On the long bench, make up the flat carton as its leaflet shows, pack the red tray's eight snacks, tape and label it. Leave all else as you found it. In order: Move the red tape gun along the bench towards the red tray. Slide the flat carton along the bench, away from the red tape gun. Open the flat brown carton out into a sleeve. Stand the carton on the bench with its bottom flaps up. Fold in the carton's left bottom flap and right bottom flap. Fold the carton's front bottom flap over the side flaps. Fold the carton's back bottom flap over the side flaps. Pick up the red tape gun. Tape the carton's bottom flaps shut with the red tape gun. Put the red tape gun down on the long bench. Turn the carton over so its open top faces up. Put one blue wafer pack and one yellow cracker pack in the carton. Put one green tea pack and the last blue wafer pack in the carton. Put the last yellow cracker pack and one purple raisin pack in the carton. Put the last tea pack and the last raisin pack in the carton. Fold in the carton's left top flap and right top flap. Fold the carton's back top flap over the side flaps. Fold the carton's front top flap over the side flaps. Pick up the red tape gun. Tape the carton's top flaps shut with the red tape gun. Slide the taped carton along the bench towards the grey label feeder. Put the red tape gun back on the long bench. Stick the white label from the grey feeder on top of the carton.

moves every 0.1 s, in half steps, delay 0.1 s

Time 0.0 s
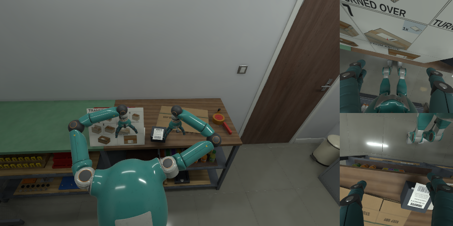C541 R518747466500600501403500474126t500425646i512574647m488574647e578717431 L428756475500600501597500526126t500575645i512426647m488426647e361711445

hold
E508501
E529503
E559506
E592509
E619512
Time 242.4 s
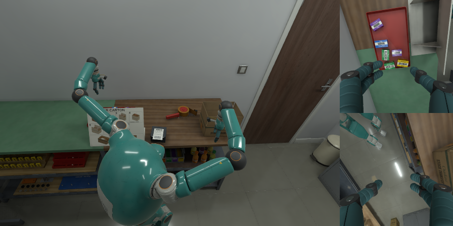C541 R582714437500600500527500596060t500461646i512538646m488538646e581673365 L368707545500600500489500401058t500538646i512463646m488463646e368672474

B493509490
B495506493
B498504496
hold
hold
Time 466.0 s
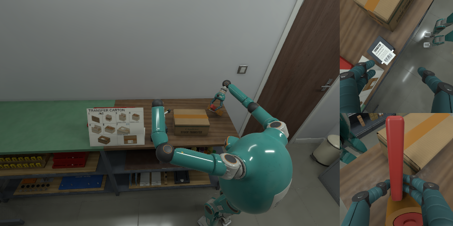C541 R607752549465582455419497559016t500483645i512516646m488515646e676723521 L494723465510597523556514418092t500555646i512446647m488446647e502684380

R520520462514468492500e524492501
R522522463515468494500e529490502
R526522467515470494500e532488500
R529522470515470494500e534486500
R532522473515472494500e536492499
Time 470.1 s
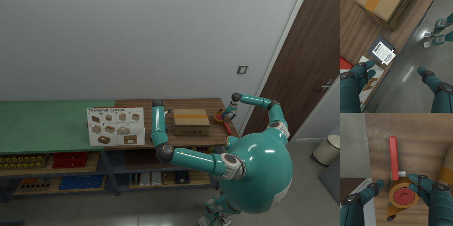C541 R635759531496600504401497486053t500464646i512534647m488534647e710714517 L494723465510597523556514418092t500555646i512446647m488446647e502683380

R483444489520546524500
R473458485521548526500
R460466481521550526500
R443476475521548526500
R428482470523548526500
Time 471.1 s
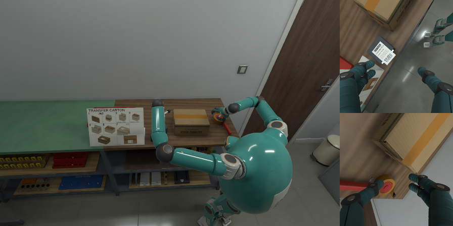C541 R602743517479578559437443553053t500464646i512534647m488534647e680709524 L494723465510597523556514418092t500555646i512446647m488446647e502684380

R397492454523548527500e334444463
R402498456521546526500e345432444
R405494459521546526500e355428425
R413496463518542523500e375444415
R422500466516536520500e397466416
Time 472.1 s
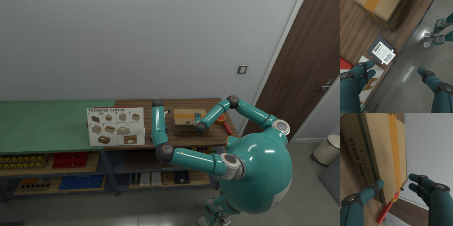C541 R560739500506550587504413550053t500464646i512534647m488534647e615688492 L494723465510597523556514418092t500555646i512446647m488446647e502684380

hold
hold
hold
hold
B500502500
R500500500 B500505500
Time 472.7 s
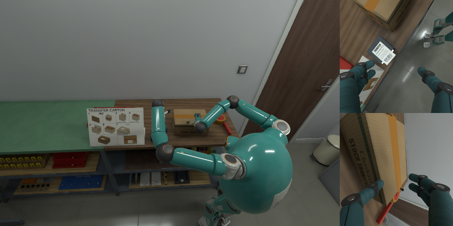C541 R560739500505550586503413550053t500464646i512534647m488534647e615687492 L494723465510597523556514418092t500555646i512446647m488446647e502683380

B501509500
B502513500
B502516499
B502519499
B502522500
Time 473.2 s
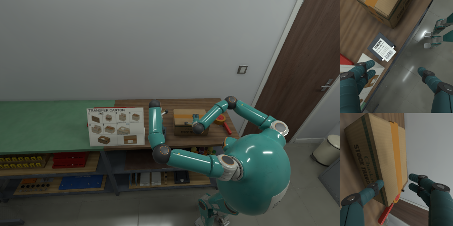C541 R556740498505550586503414550053t500464646i512534647m488534647e610687489 L489723462510597523555514418092t500555646i512446647m488446647e497683377

B502525500
B503528499
B503531499
B503533500
B503534500
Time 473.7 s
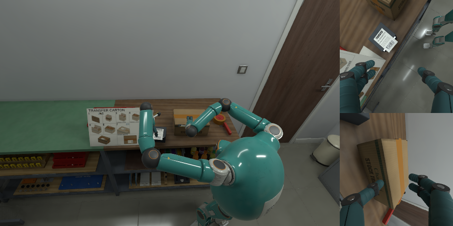C541 R543739491505550586503414550053t500464646i512534647m488534647e598687482 L477723456510597523555514418092t500555646i512446647m488446647e484683371

B504535499
B504537499
B504537499
B504537500
B503538500
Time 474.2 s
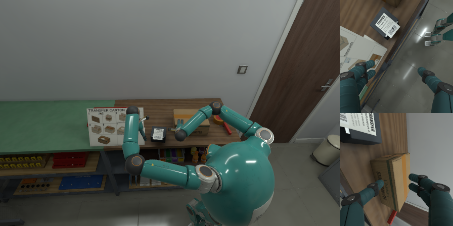C541 R526740481506550586504414550053t500464646i512534647m488534647e580687473 L459723446510597523555514418092t500555646i512446647m488446647e467683361

B503538499
B504537499
B504536499
B503534499
B503532500
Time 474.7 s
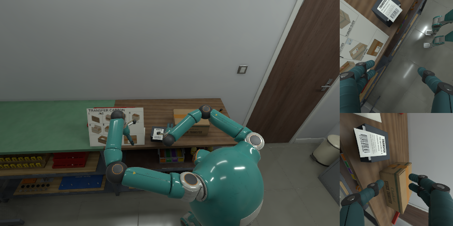C541 R508739471506550586504414550053t500464646i512534647m488534647e562687463 L441723437510597523555514418092t500555646i512446647m488446647e448683352

B503531500
B503529499
B503526499
B502523500
B502520500
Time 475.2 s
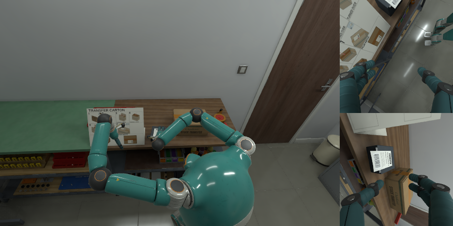C541 R493740464506550586504413550053t500464646i512534647m488534647e548687455 L426723429510597523555514417092t500555646i512446647m488446647e433683344

B502516500
B501513500
B501510500
B501506499
hold
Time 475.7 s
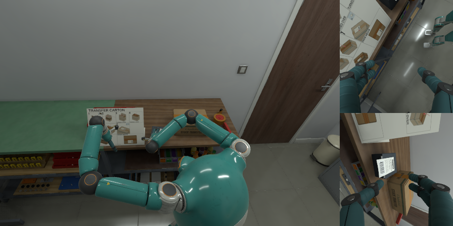C541 R485740460506550586504414550053t500464646i512534647m488534647e540687451 L419723425510597523555514417092t500555646i512446647m488446647e426683340

hold
hold
hold
hold
hold
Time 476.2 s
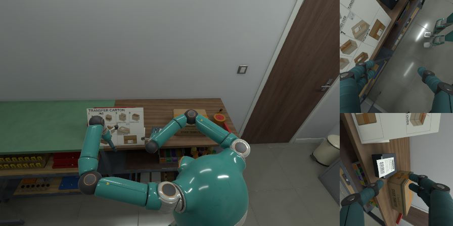C541 R485739460506550586504414550053t500464646i512534647m488534647e540687450 L419723425510597523555514417092t500555646i512446647m488446647e425683340

hold
hold
R499518498t500508500i500492500m500493500e495500493
R499536496t500512500i500488500m500488500e490498487
R498542494t500512500i500488500m500488500e486498482
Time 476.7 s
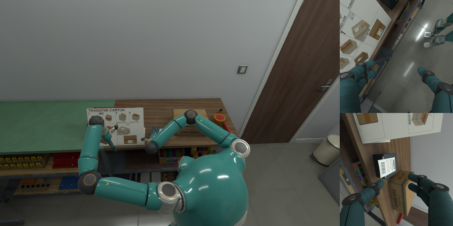C541 R485742459506550586504414550046t500468646i512531647m488531647e539687450 L419723425510597523555514417092t500555646i512446647m488446647e425683340

R498542494t500504499i500497499m500497499e486498482
R499536496t500513495i500490497m500490497e488496481
R501528497t500503499i500498499m500498499e489494483
R499514498t500511497i500491498m500491498e494494490
R499506498t500497503i500501502m500501502e497500497
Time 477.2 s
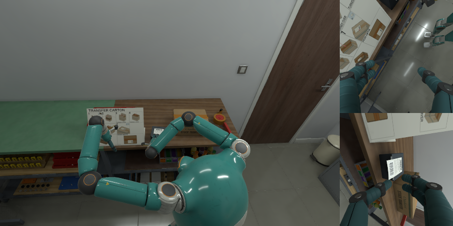C541 R485752459506550586504413550021t500481643i512519645m488520645e536686445 L419723425510597523555514417092t500555646i512446647m488446647e425683340

R500500500t500502500i500498500m500498500e500498500
Rt500495503i500503502m500503502
R501504502502500499500t500497501i500502501
R501520508510500498500e490508485
R501540519519500499500e479518470
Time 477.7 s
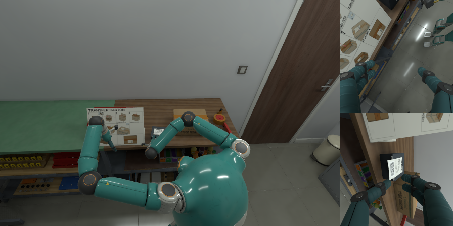C541 R485753459506549587504413549023t500480645i512519647m488520647e535686444 L419723425510597523555514417092t500555646i512446647m488446647e425683340

R500554528527500498500t500499500e473540465
R500560532532498498500
R502556538529498497500
R503546544523500499500
R503530544513500499500
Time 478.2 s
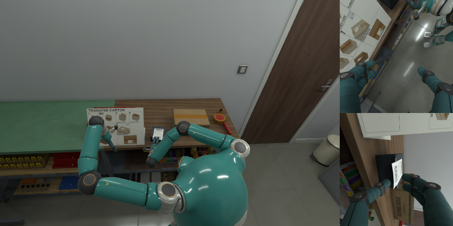C541 R485766468507525597501403525024t500479645i512520647m488520647e529699437 L418723425510597523555514417092t500555646i512446647m488446647e425683340

R503516540504498500500
R503506533
R503504523500500500500
R501502513
hold
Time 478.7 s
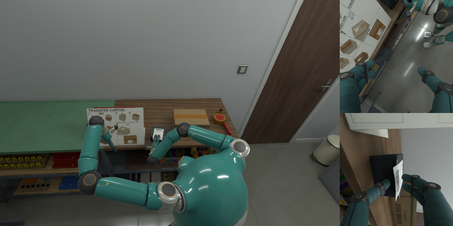C541 R486770477506521598501402521024t500479645i512520647m488520647e531704439 L419723425510597523555514417092t500555646i512446647m488446647e425683340

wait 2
Rt500505500i500495500m500495500 Lt500492500i500508500m500507500
Lt500488500i500512500m500511500
Rt500505500i500495500m500494500 Li500512500m500511500
Rt500505500i500495500m500494500 Lt500494500i500512500m500511500
Rt500505500i500495500m500494500 Lt500496500i500512500m500511500
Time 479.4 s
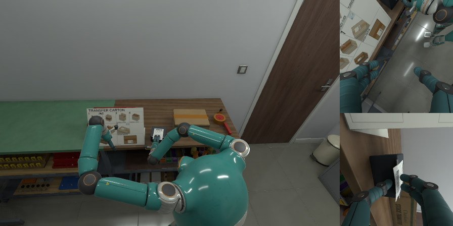C541 R486770477506521598501402521015t500484645i512515647m488516647e531704439 L419723425510597523555514417073t500545646i512456647m488455647e425683340

Rt500505500i500495500m500494500 Lt500496500i500511500m500512500
Rt500505500i500494500m500494500 Lt500493500i500505500m500505500
Rt500505500i500494500m500494500 Lt500493500i500501500
Rt500505500i500494500m500499500 Lt500496499i500504499m500504499
Rt500502499i500498499m500497498 Lt500497500i500502500m500503500
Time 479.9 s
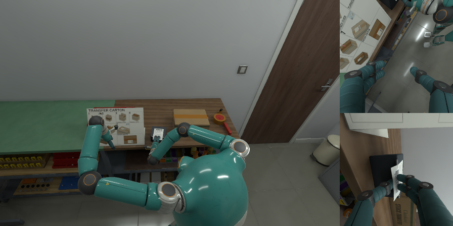C541 R486770477506521598501402521001t500491646i512509647m488508648e531704439 L419723425510597523555514417053t500537646i512468647m488467647e425683340

Rt500504497i500496497m500494497 Li500501500m500501500
Ri500495497 Lt500495500i500503500m500503500
Rt500505498i500494498m500493498 Lt500499500i500501500m500501500
Ri500494498 Lt500496499i500503499m500503499
Re506510510 Lt500499500i500499500m500499500
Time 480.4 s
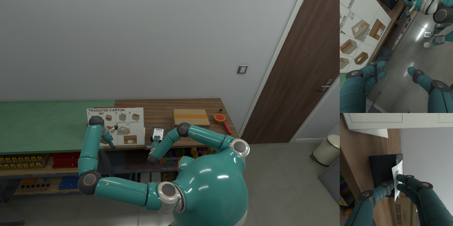C541 R486769477506521598501402521000t500492645i512508647m488508647e531704439 L419723425510597523555514417045t500533645i512471647m488471647e425683340

Re513522523 Lt500499500m500499500
R500502500e517530527
Re519534527
R499498503e518526523
R499488507e513506516
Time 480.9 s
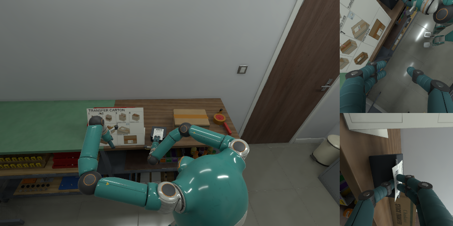C541 R486769477506521598501402521000t500493645i512508647m488507647e534710444 L419723425510597523555514417044t500531645i512470646m488470647e425683340

R500476515498500501500e511482517
R500464526494500500500
R501458536492500501500
R502456542490500502500
R500454539489500500500
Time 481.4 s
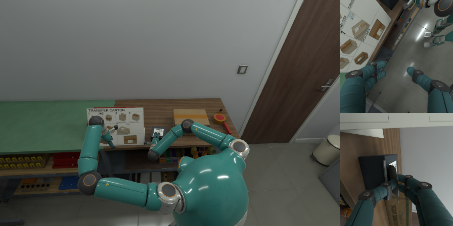C541 R486763481506525597502403525000t500493645i512507647m488506647e538705450 L419723425510597523555514417044t500531645i512470646m488470647e425683340

R500454532487500501500
R500456532487500501500e524456523 L508500503498506501500
R501458534489500500500e525458520 L526500517497518503500
R503458533490500502500e525464520 L548502533496530506500
R504462531490500502500e525468518 L565502543492540507500
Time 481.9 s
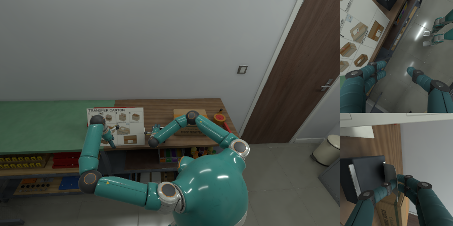C541 R486751491506536593502407536000t500493645i512507647m488506647e545694457 L421723426510597521549514414044t500531645i512470646m488470647e425683342

R501462525489500500500 L572500546490546508500
R500450517487498501500 L576500549493548509500
R504438509487492501500 L576500551493550509500
R513436501487476499500 L578502551491550510500
R520444490488460496500 L579502552491550510500e539490581
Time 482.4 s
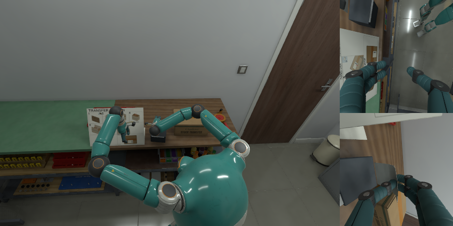C541 R487737497504546589502411546000t500493645i512507647m488506647e553684462 L441723439509599510507509401044t500531645i512470646m488470647e430683361

R527460481492450497500 L579500552490550508500
R529474475495446498500 L578500549490548508500
R528482474497444497500 L572504546493546509500
R526480474497444497500 L567502544495544509500
R526480474497444497500 L560500536494538507500
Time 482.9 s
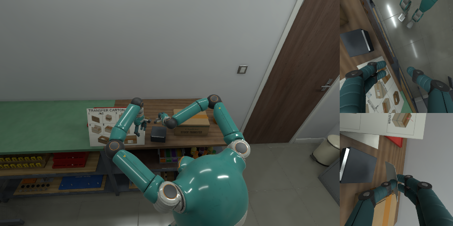C541 R493727491466553578476415547000t500493645i512507647m488506647e578672472 L462724453501600498461499408044t500531645i512470646m488470647e443681383

R526482474497444497500 L551500531495532504500
R525482475497444497500e609490504 L541500527495526504500
R523482478497444497500e603488493 L529502519497518503500
R525482477497444497500e595486486
R523482476497444497500e581488483 L503500501501502502500
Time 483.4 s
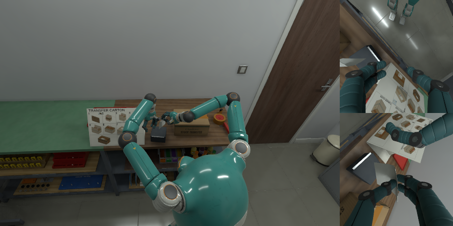C541 R500723484433557549452418529000t500493645i512507647m488506647e608669474 L475724461495600494436492423044t500531645i512470646m488470647e454681395

R519486477497450497500
R516482481497456497500
R516484485497460497500
R512486487497464499500
R512488487499466498500e524528506
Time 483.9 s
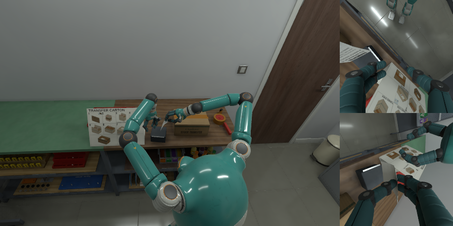C541 R505718477421560513440420507000t500493645i512507647m488506647e624665469 L475724461494600494436492424044t500531645i512470646m488470647e455681396

R514488486499464498500e521550515
R519488482497456497500e516558519
R518488480497454497500e507548517 Le500496500
R509488486500472500500
R501494493501490502500
